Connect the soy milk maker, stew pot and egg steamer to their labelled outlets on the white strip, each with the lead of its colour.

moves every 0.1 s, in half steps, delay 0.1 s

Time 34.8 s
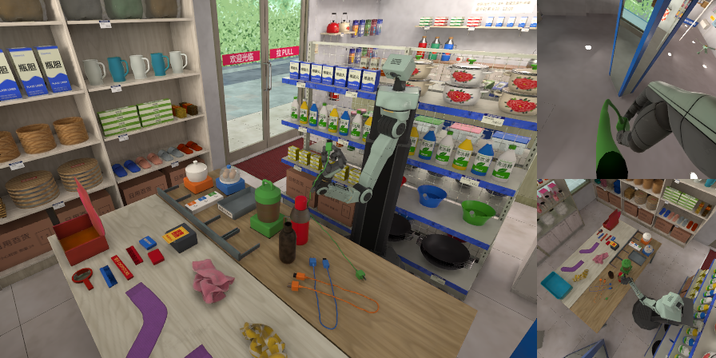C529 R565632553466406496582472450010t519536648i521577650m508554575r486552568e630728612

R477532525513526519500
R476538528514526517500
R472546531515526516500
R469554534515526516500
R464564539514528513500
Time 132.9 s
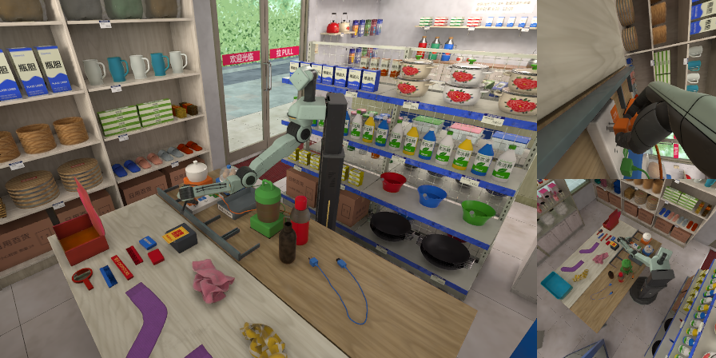C529 R383740613533575558419491557015t520532649i520579650m508554575r487552567e464697610

R500512500
R501512498
R503512499t502513497i502487496
R502512501t502516496i502484495
R502514501t503518495i503482494
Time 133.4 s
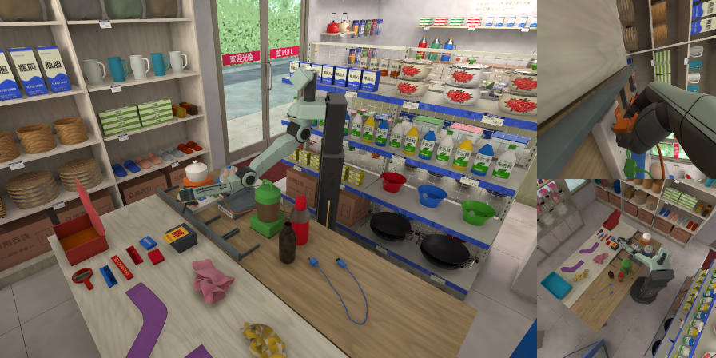C529 R383742613532575558419491557015t518532648i520579650m508554575r487552567e464697610

R500516500t503521495i504480494
R500518500t503523494i504477493
R502520501t504525492i504474491
R502524501
R499526502499498497500
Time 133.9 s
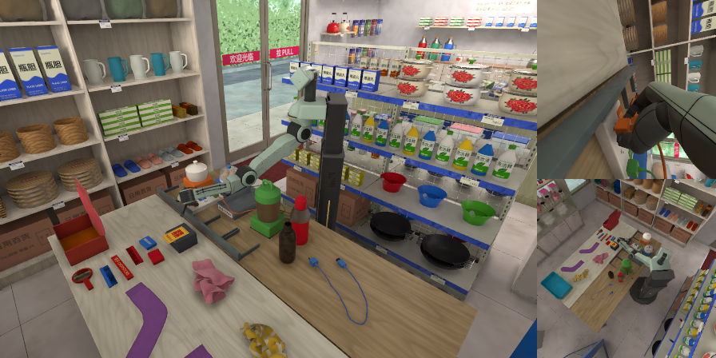C529 R383744613532575558419490558014t517533648i520579650m508554575r487552567e464696609

Rt505525493
hold
hold
R501528503
R501532503
R501532503
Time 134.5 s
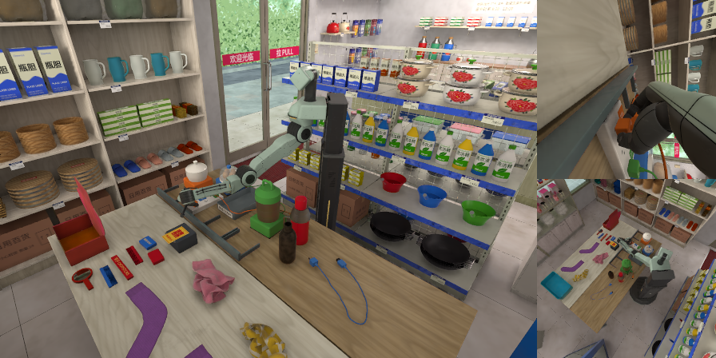C529 R383744613532575558419490558014t516534648i520579650m508554575r487552567e464696609

hold
hold
R499514502499500497500t502513497i502487497
R497504501500500500500t499500500i500499500
R498502499t500499500i500501500
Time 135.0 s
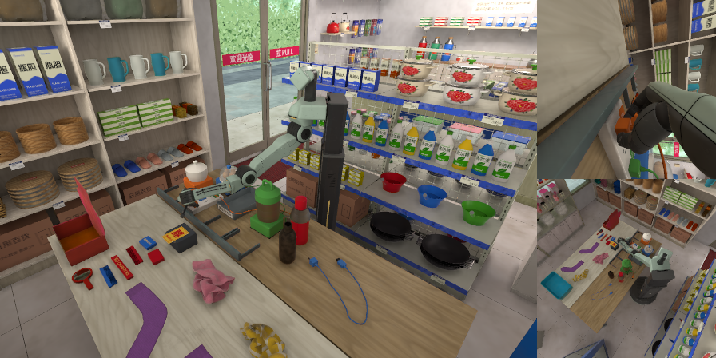C529 R383745613533575558419490558014t517533648i520579650m508554575r487552567e464696609

hold
Rt501500500i500501500
Rt501499500
Rt501495500i500504500m500500501r500500501
Rt502490500i499509500m500499506r500498505
Rt502490500i499510500m500499507r500498506
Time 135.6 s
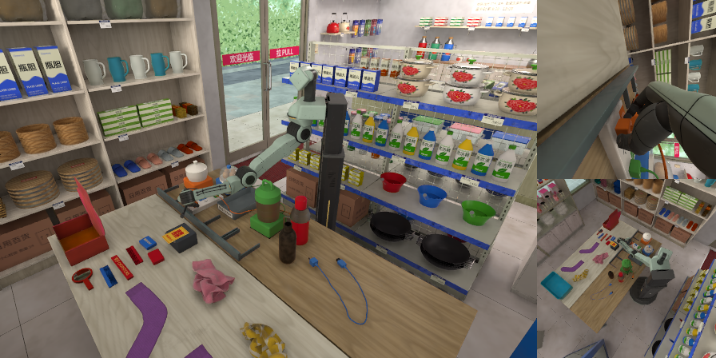C529 R383745613532575558419490558019t517530648i520582650m508554575r487552567e464697609

Ri500506500m500500507r500499506
Rt501498500m500500507r500499507
Rm500500506r500499506
R494478493m500499505r500498505
R488444483498498499500
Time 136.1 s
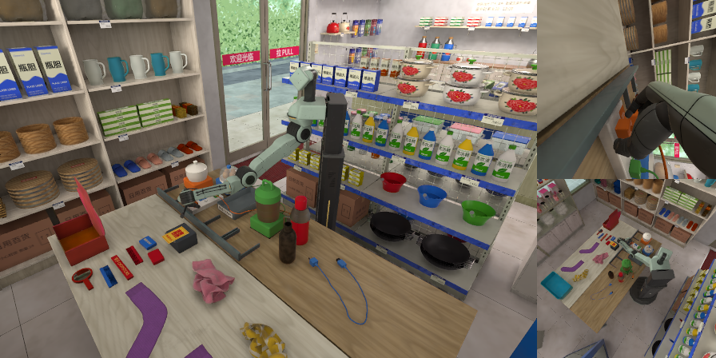C529 R383745613532575558419490558032t519521648i520591650m508553587r487549577e464697609

R487428476492494498500
R487438476484486497500
R488456479478480496500
R493476486475478497500
R499486493474478499500
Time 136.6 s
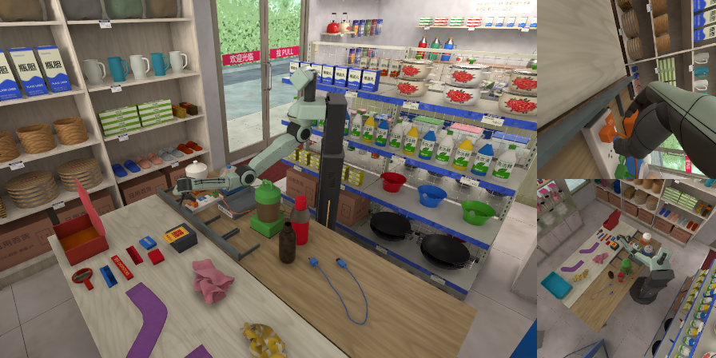C529 R379730607528581552413498550032t519521648i520591650m508552589r487548580e463695609

R503486495474478499500
R505486494472476498500
R507486494472474498500
R508488497474474499500
R507488499473476501500
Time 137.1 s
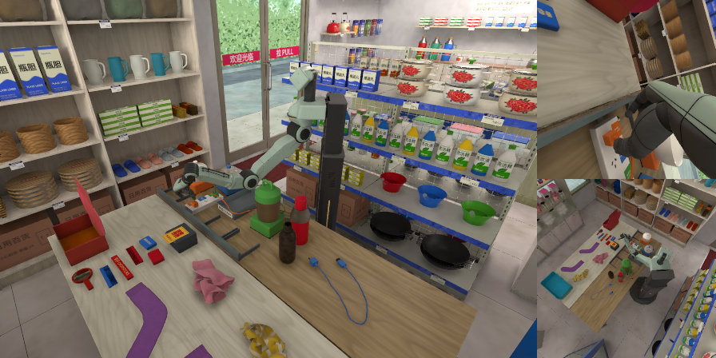C529 R379727604519592535404509527032t519521648i520591650m508552589r487548580e467706616

R510488498473476501500
R512488499474476499500
R511488501474476499500
R511488501476478500500
R509492500480482500500
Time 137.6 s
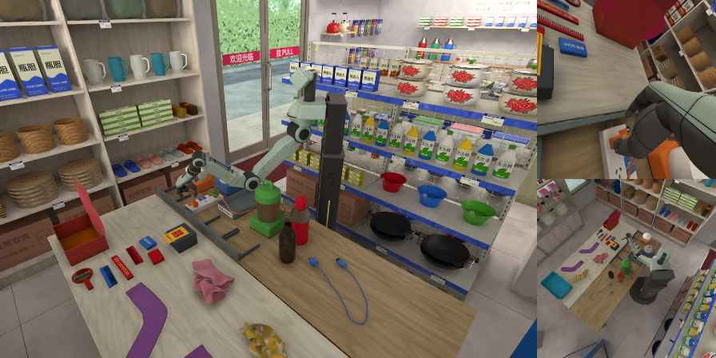C529 R382723602512598515401512500032t519521648i520591650m508552589r487548580e469714626

hold
hold
R500500500
hold
R500496500
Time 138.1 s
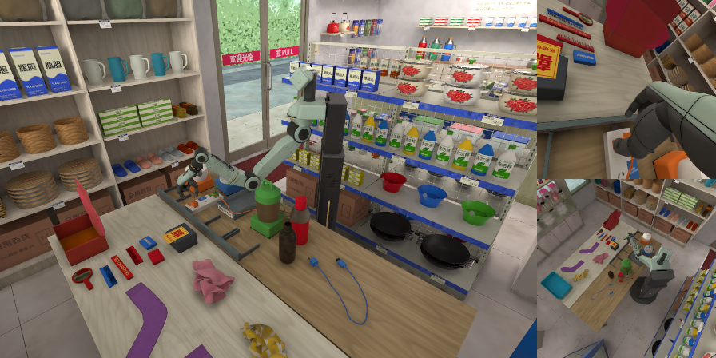C529 R383722602511599507401512491032t519521648i520591650m508552589r487548580e469715629

R500486500e500486500
R500470500e502470501
R500456500e500458500
R500450500e496454498
R500452500e496456498
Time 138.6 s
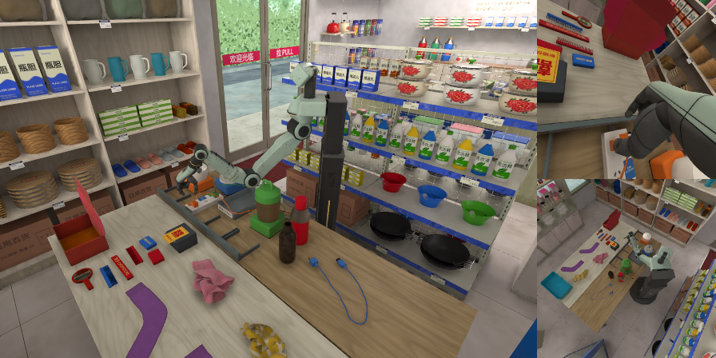C529 R383716602511599507401512491032t519521648i520591650m508552589r487548580e468709629

R500460500e500460500
R500464500e502462501
R500474500e505468503
hold
hold
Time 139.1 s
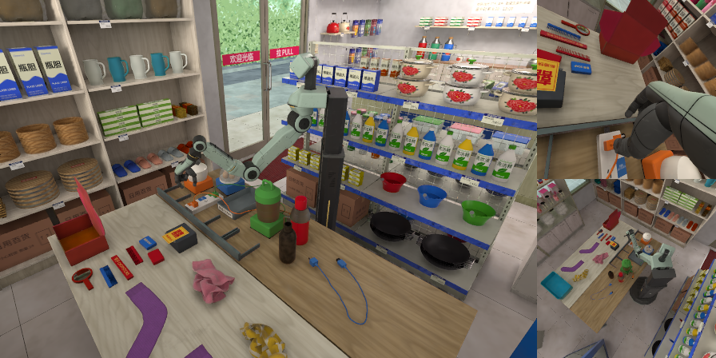C529 R383705602511599507401512491032t519521648i520591650m508552589r487548580e468698629

hold
hold
hold
R502498501 B499500500
B493500500
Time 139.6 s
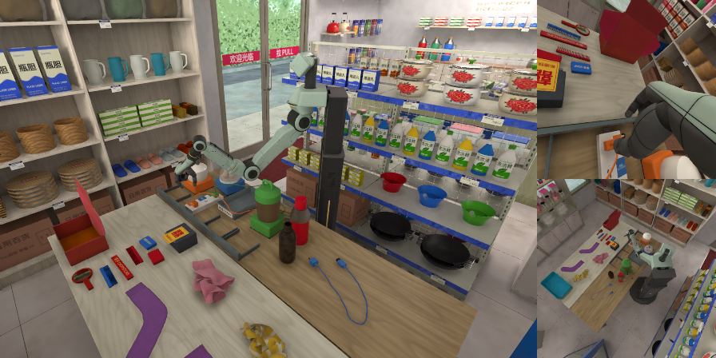C529 R383705602511599507401512491032t519521648i520591650m508552589r487548580e469698629

B483500500
B471500500
B461500501
B453500501
B449500501
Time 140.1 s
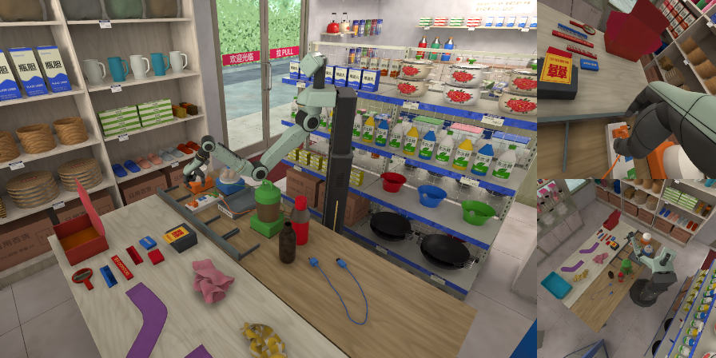C529 R397705600511599507401512491032t519521648i520591650m508552589r487548580e481698628

B446500501
B445500501
B448500501
B453500501
B460500501
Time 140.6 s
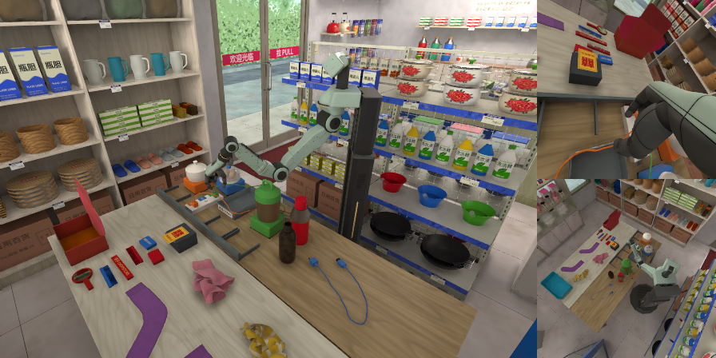C529 R427705596511599507401511491032t519521648i520591650m508552589r487548580e510698624

B468500500
B479500500
B491500500
hold
hold
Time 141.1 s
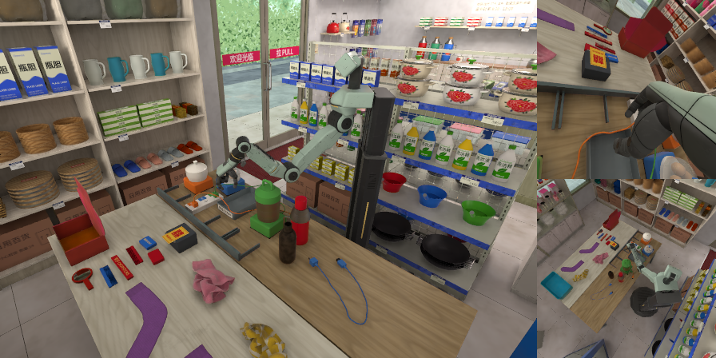C529 R440704595510599507401511491032t519521648i520591650m508552589r487548580e525698622

hold
hold
R537508511495490502500i500499500
R570522521489478504500t501501501
R588528528488472503500t501507500i500492499m500500499r500501499
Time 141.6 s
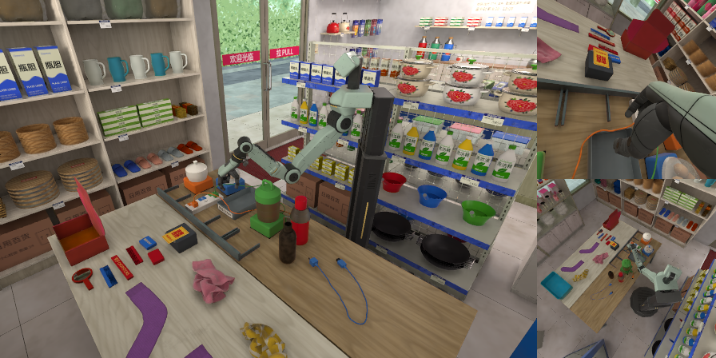C529 R444707596509599505402510485031t519521648i520591650m508552589r487548580e527701624

R598526530488470503500t501501500i500499500m500500501r500501500
R603528530487470505500t500504500i500497500
R602528527485470504500t500499500i500502500r500500501
R602526527486470502500
R602524527488470501500
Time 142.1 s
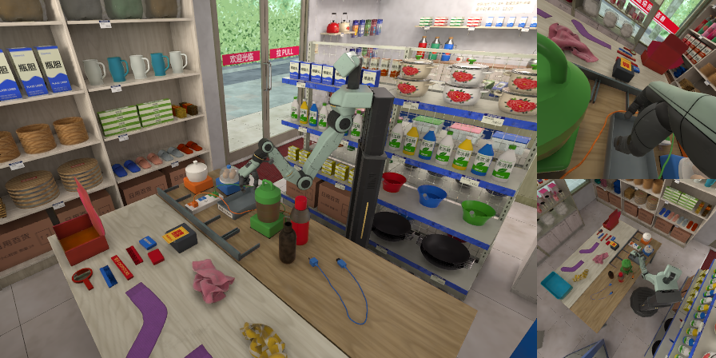C529 R471714603503600494409500458026t520525649i520588650m508552590r487549580e547719637

R601524529488472501500
R600524531488472501500
R601526529489472499500
R602528523490472498500
R601532511493470497500
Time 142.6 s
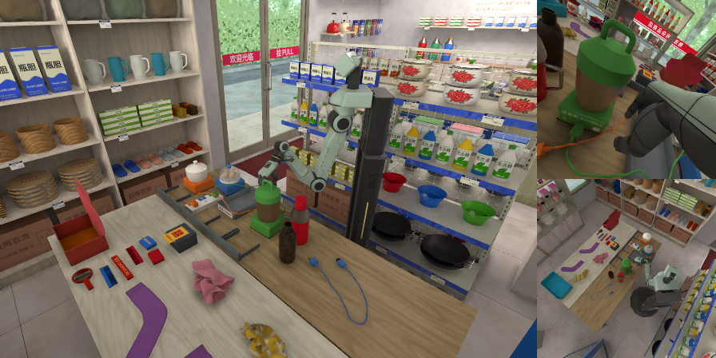C529 R499720611503599484424492436027t520524649i520588650m508552590r487549580e571730647

R597538496494468495500
R585548478495466491500
R572554463497466488500
R559554454498468486500
R547550451500470487500
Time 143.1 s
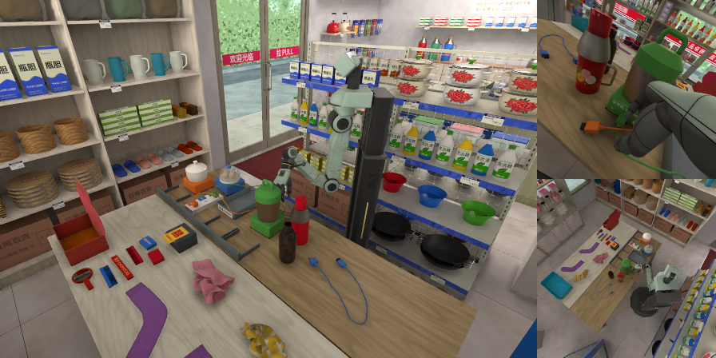C529 R522732606514597482446493416027t520524649i520588650m508552590r487549580e592733650

R536540455501474487500
R526530463502480492500
R513516477500490496500
hold
hold
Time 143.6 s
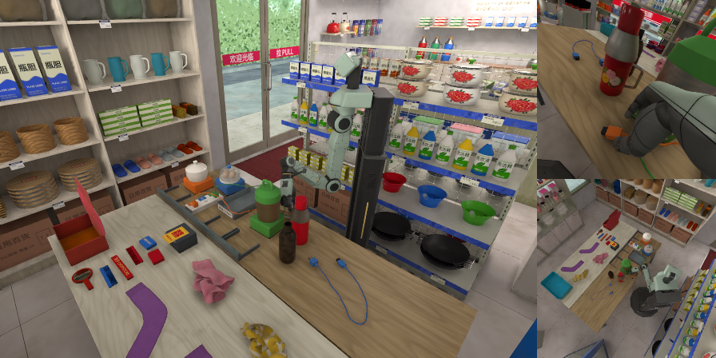C529 R530741596524596487461497408027t520524649i520588650m508552590r487549580e594733649

hold
R505520498498498499500
R509538495499496497500
R510542493
R510540493498498499500
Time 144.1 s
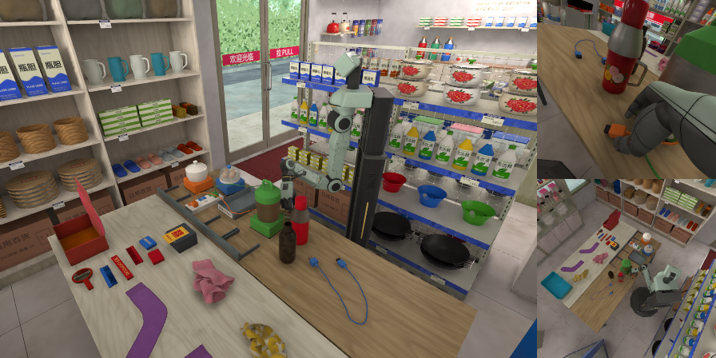C529 R531746596526596487463497407027t520524649i520588650m508552590r487549580e597733650

R506532496
R501522498500500500500
R500510500
hold
hold
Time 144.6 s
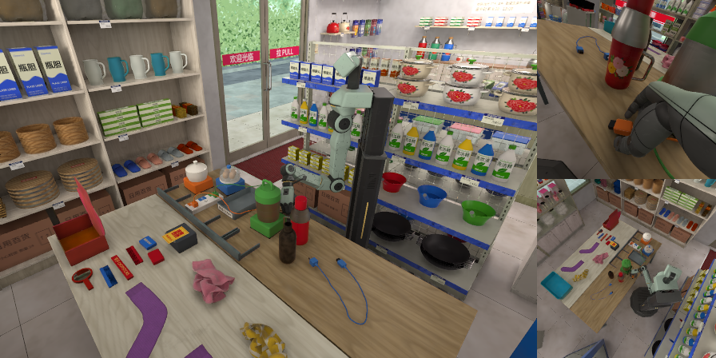C529 R532752595527595486463497407027t520524649i520588650m508552590r487549580e601733651

Rt500503500i500498500
Rt500505500i500496500
hold
Rt500504500i500496500
Rt500503500i500497500
Rt500503500i500497500
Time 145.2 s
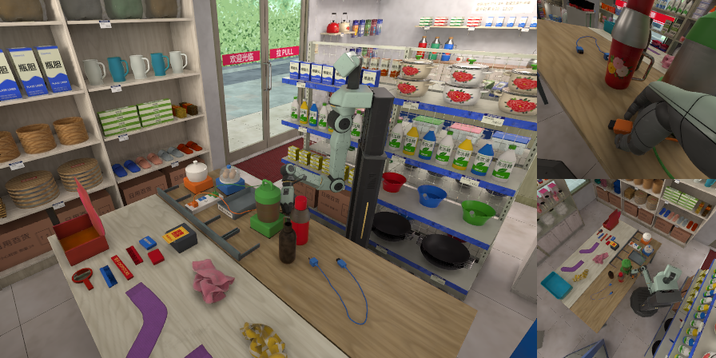C529 R532752595526595486463497407020t520529649i520584650m508552590r487549580e601733651

Rt499504500i500496500
hold
Rt500504500i500496500
Rt500504500i500496500
Rt500504500
Rt500504499i500496499m499500499
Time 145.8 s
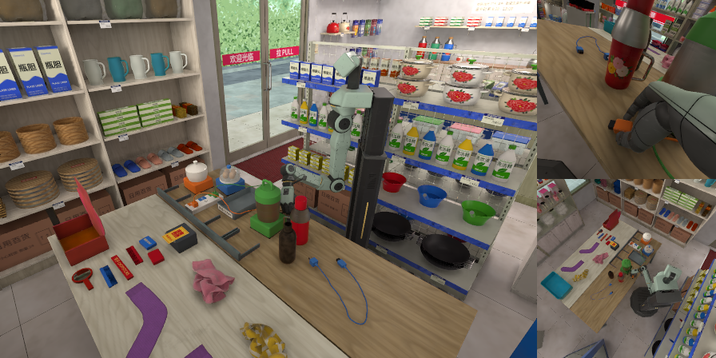C529 R532752595526595486463497407012t519534649i520579650m508552590r487549580e601733651

Rt501513496i502487496m500500497r500500497
Rt503522492i504478492m500499496r500500496
Rt503525492i504476492m500500496
Rt503525492i504476492m500500496r500500497
Rm500500496r500500497
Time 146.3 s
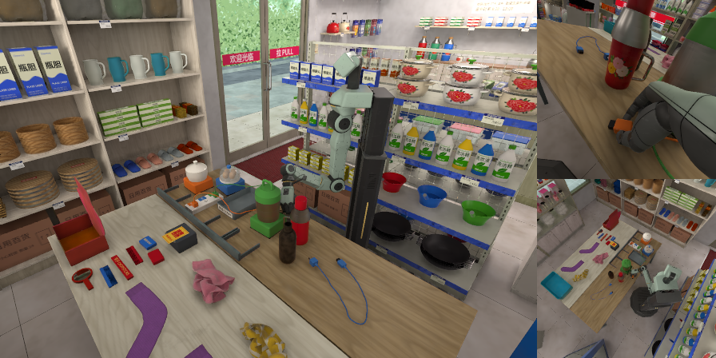C529 R532752595526595486463497407009t519536648i521577649m508552586r487549576e601733651

Rm500500496r500500497
Rm500500496r500500497
R497480503500502500500m500500496r500501497
R490444507497504501500
R483418517493512501500m500501497r500501497
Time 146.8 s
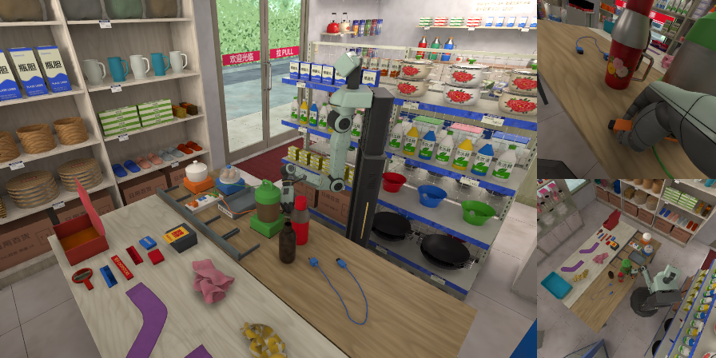C529 R532750595526595486463497407009t519536648i521577649m508552580r487549572e600733651

R472410531486520502500
R465410543483526503500m500501498r500501497
R461410550483530503500
R459416554482530505500
R456420557484528506500
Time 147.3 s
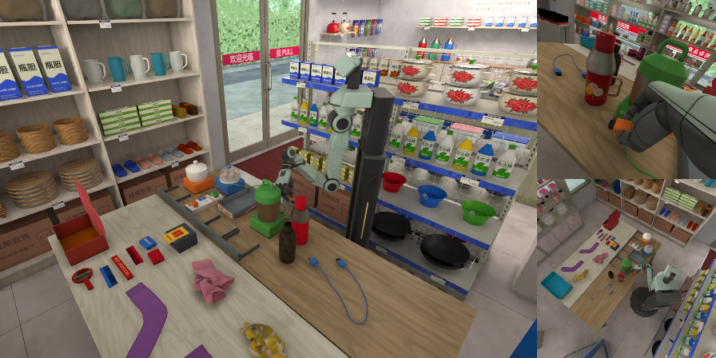C529 R524726604519593469445484418010t519536648i521577649m508553576r487551568e592733650

R452424557487528505500
R447428557488526503500
R440432558490524502500
R434434556493524501500
R431438554493522501500
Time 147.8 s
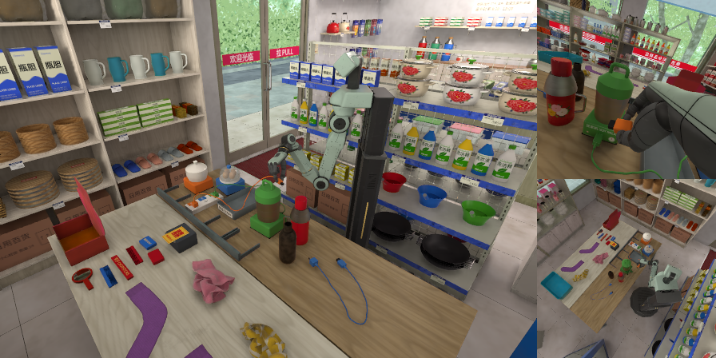C529 R509705619505589454427471437010t519536648i521577649m508553576r487551568e577731655

R429440553494520499500
R430440551494520499500
R428440550496520500500
R428440550496518500500
R430440551496518498500
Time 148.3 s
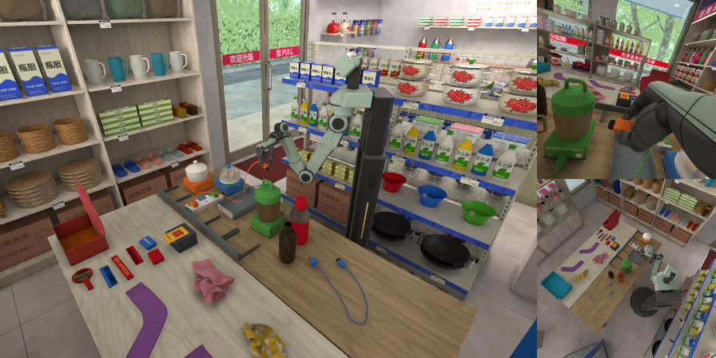C529 R489687633496586449416469455010t519536648i521577649m508553576r487551568e556723665

R429442553498520499500
R429442553498522499500
R430444556496522498500
R431446558498522499500
R430450560498524499500
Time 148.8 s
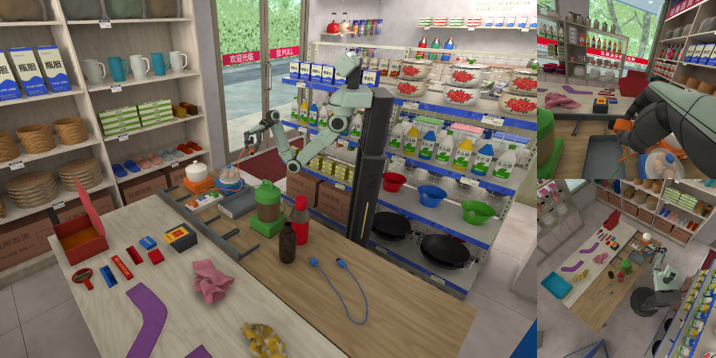C529 R469671649488584447409470472010t519536648i521577649m508553576r487551568e538710676

R427456563496526498500
R426464565496526498500
R426472569496526498500
R424484573495528497500
R426496574495528497500
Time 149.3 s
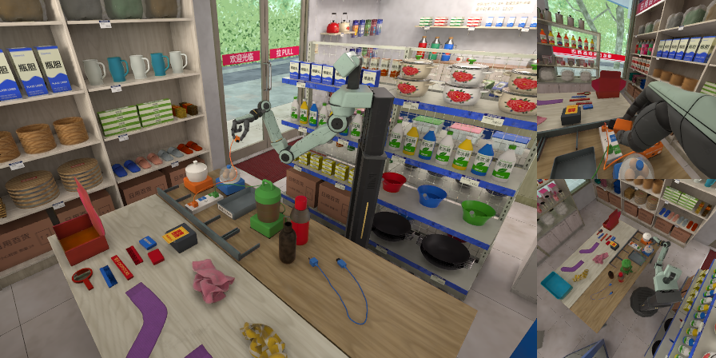C529 R448659667479582448404472495010t519536648i521577649m508553576r487551568e527697684

R428510575495528497500
R430524575495528496500
R432536574497528497500
R438548572497528497500
R445562567497526497500
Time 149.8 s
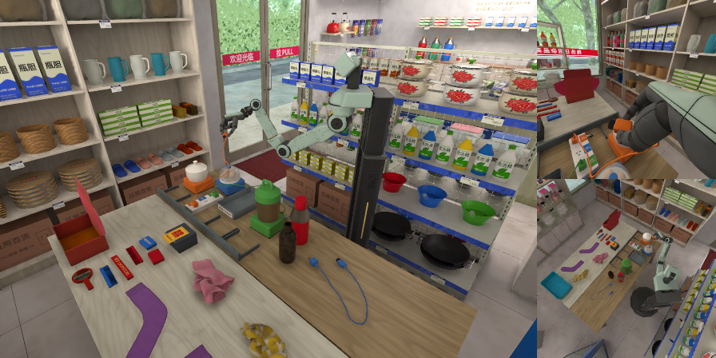C529 R427662688469581449405477521010t519537648i521577649m508553576r487551568e524691689

R449570562499526497500
R453580558500526496500
R458588549500526496500
R461594541498526495500
R464598534498524495500
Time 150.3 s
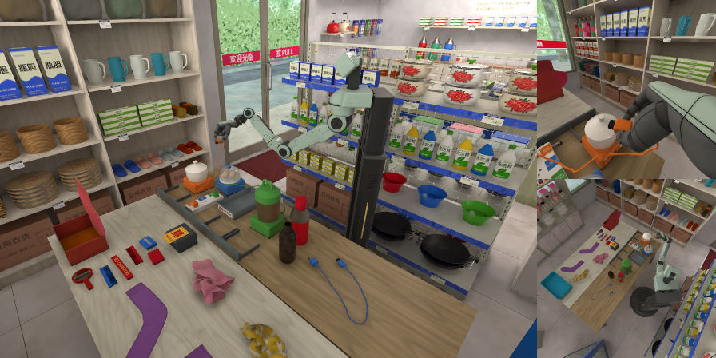C529 R413682705462581455411482543010t519537648i521577649m508553576r487551568e525692689

R469604525496522494500
R471608515496522494500
R473610510495522496500
R479610503494520495500
R482612496494520495500
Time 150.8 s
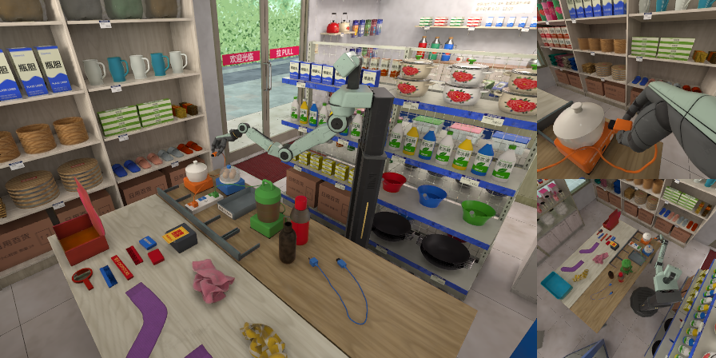C529 R404709713458581459422490561010t519537648i521577649m508553576r487551568e527696685

R485612491494520495500
R490610484494516495500
R492604479495514496500
R492592479496512498500
R489572477498508499500
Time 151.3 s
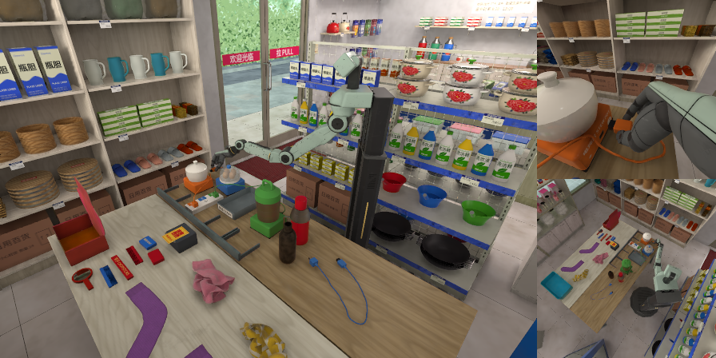C529 R399738711456580460432499573009t519537648i521577649m508553576r487551568e527699680

R491546481
R496520489t504524492m500501499r500501500
R502506496
hold
hold
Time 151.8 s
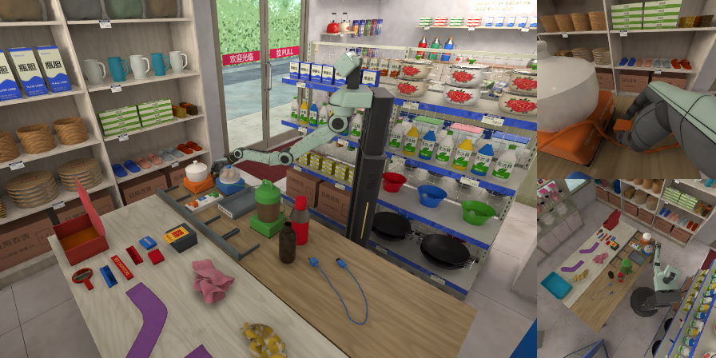C529 R397749707454580461435500576010t520536648i521577649m508554576r487552567e526699678

hold
R497502497497500501500
R494502493497500503500
R493502492497500505500
R493502492497500505500
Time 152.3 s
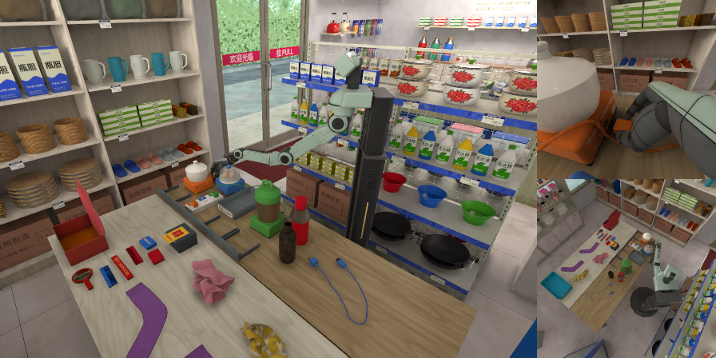C529 R396749706453579460435500576010t520536648i521577649m508554575r487552568e526699678

R493502492
R493498492
R493498492t502525491i504475491
R493500492
R491500491
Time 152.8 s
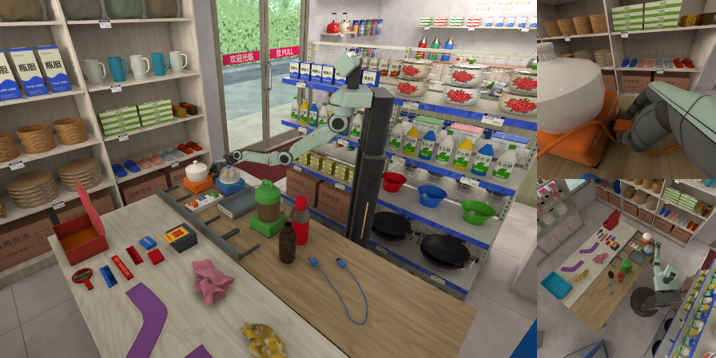C529 R394749704452578459435499576010t519537648i521577649m508554575r487552568e525698677

R491500491
R492500490
R492500490
R490500489
R489500486
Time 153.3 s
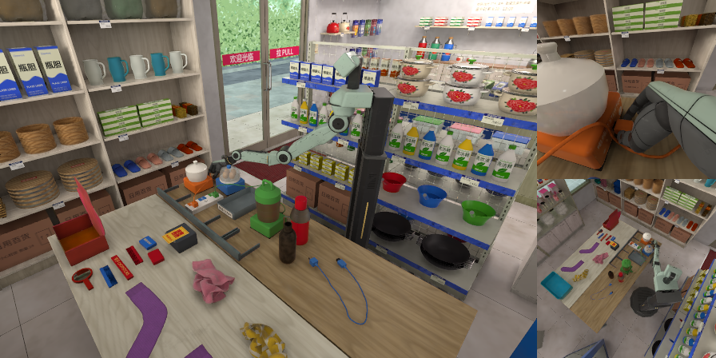C529 R393749703452578459435499576010t517537648i521577649m508554575r487552568e523696677

hold
R492500488
hold
hold
R498500495t505524492i504475491
R503498499500500500500t504515496i503484495m500500502r500499502
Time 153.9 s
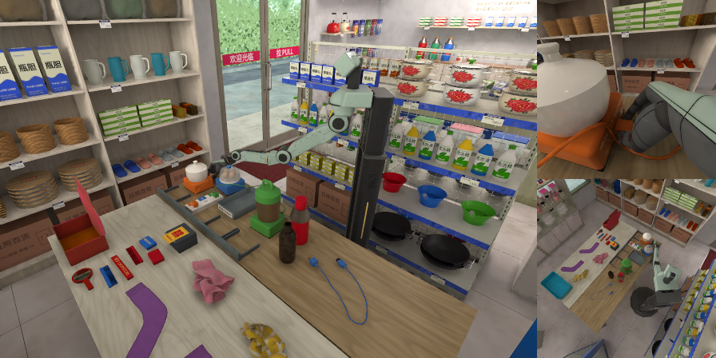C529 R392749702452578460435500576009t517537648i521578649m508554575r487552568e522695676

R504498500500502500500t502498500i500499499m500498509r500499506
Rt501487501i499510500m500499509r500497511
Rt501485501i499512501m500499510
R500498500t501486501i499512501r500499506
R501500503t501494500i500505500m500499504r500500502
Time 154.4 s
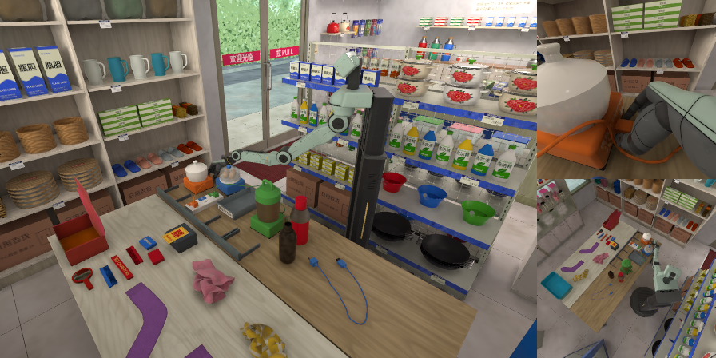C529 R392749702452578460436500576022t519528649i520586650m508553585r487549577e523696676

Rt500499500i500500499m500500502r500500501
Ri500498500
hold
hold
R508464506502498501500
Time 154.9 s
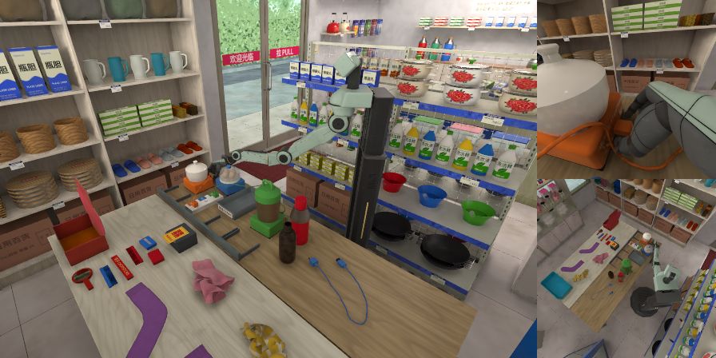C529 R393749703452578460436500577029t519523649i520590650m508552589r487549580e523696676

R518426513503494499500
R523404508505486498500
R524398496509478495500
R520404481511470494500
R517412473511466494500
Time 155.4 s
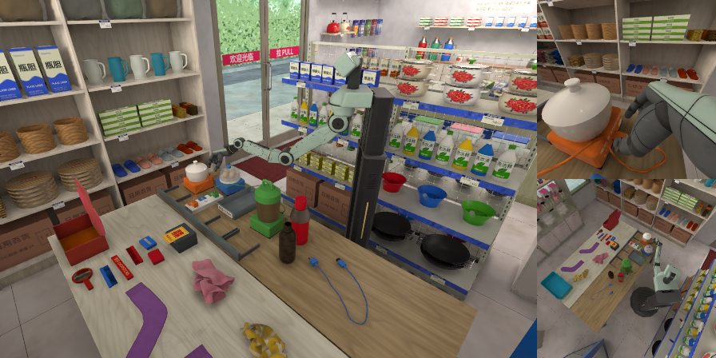C529 R398727703458581459427496568029t519522649i520590650m508552589r487549580e526699678

R520420465511464496500
R521426459512464497500
R523436451512462497500
R522442444510462498500
R521448437508462497500
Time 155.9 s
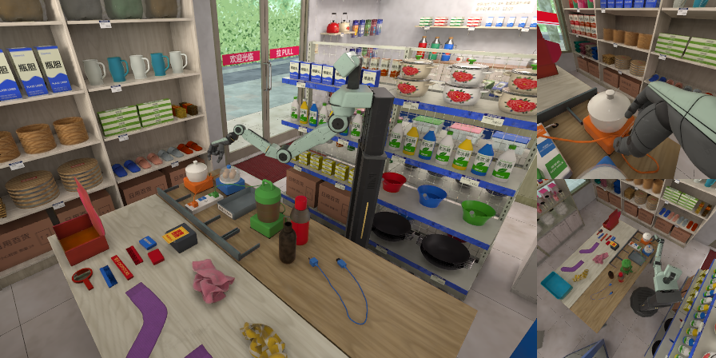C529 R405708692475587458408492539029t519522649i520590650m508552589r487549580e523695679

R519454430508462497500
R519460421508462497500
R519468421508464497500
R512480450503478497500
R503492484
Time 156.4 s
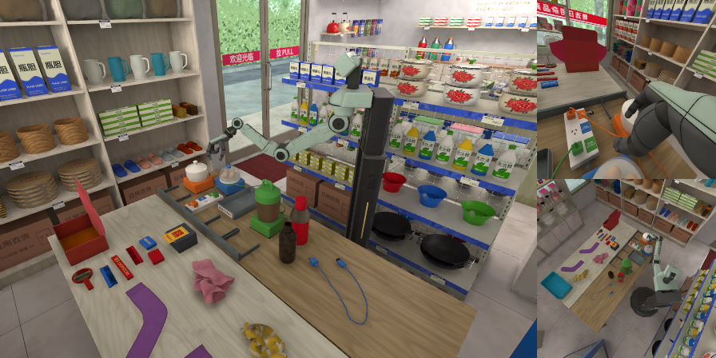C529 R411697672490591460401492507029t519522649i520590650m508552589r487549580e518691675

R501498498
hold
R502498492500496500500
R509490458503484499500
R517480420505470498500
